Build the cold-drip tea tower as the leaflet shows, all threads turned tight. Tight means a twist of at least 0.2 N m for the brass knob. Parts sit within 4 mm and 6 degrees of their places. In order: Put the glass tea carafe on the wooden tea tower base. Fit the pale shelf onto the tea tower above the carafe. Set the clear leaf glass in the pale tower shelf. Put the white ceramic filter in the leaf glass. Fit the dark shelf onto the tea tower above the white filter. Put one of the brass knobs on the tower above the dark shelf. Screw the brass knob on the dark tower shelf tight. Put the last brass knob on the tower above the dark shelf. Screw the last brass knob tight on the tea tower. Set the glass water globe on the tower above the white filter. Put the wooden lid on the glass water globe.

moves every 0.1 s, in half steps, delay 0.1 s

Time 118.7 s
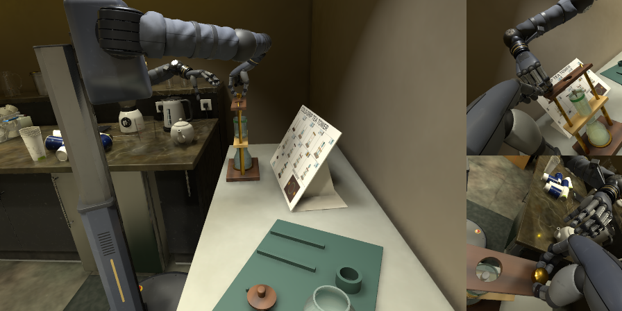C522 R503550553500600499409500541019t515529624i524563625m506563624r490540564l479539558e505502473 L465548575539583460425554539096t515512623i521394624m504394625r487393622l472396602e355542588

R497502500501592502500t502518495i498491498m500493498r500500497e538494412
R497502500500590500500t502515496i498493498m500495499r500500497l500500498
R497502500502584499500t503518495i498492498m500493498r500500497l500500498
R497502502502580499500t503520494i499490497m500492497l500500498
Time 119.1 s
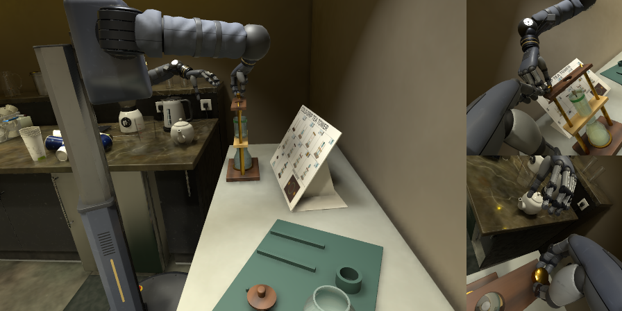C522 R502550552500600499454501589019t514529624i523563625m506563625r490540560l479540555e513501456 L465548574539583460425554539096t515512623i521394624m504394625r487393622l472396602e355542588

R500502503500578500500t504521493m500491496r500501497l500501498
R500502503501576502500l500501498e502492493
R501502504500580500500i498491497e497526502
R502500503500588500500
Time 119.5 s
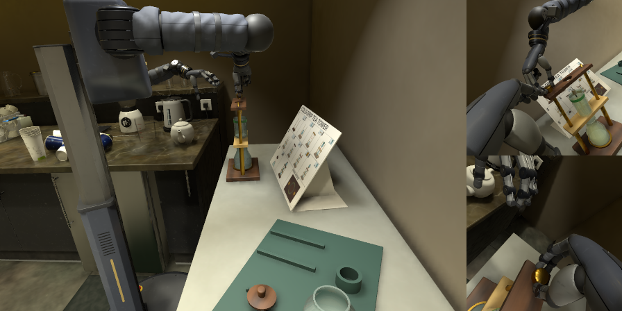C522 R502550552500600500509500600018t514529624i524562625m507562625r490541557l478541552e515496450 L465548575539583460425554539096t515512623i521394624m504394625r487393622l472396602e355542588

R501502502500592500500r499502499l500501499
R500502503499594498500
R500502503499594498500
R498502501499594498500e473502572
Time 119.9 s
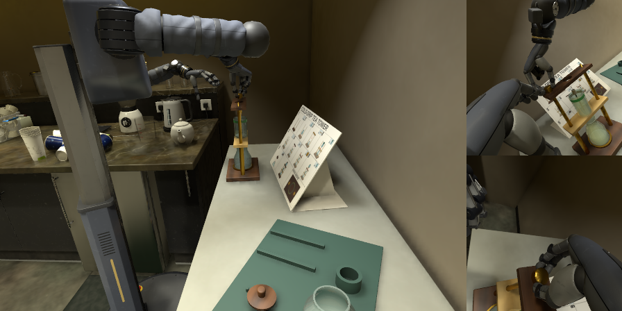C522 R502550552499600500570500572018t514529624i524562625m507562625r490542556l478542551e513499456 L464548575539583460425554539096t515512623i521394624m504394625r487393622l472396602e355542588

R498502501499594498500
R498502501497594500500t505521493
R498504501497594500500e455500579
R498504501497594500500t505520494e453488576
